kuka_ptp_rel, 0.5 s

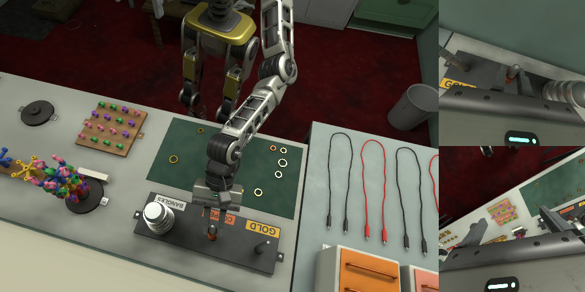R joints 128 4 -96 73 -53 98 -111, 402 35 401, 0 0 -100, 0 100 0, 110. L joints 57 31 -36 51 25 -56 -150, 703 416 115, 66 26 -71, 36 -93 0, 22. Torso joints 466. Base. Camera 799 484 759, -42 -24 -88, -51 86 1

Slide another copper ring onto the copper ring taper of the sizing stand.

R: PTP_REL {A1 -0.03, A2 -0.04, A3 -0.02, A4 -0.09, A5 -0.01, A6 0.02, A7 -0.05}
L: PTP_REL {A1 -0.78, A2 -0.82, A3 -0.37, A4 -2.29, A5 -0.41, A6 2.66, A7 0.19}
L: GRIP(0.0)
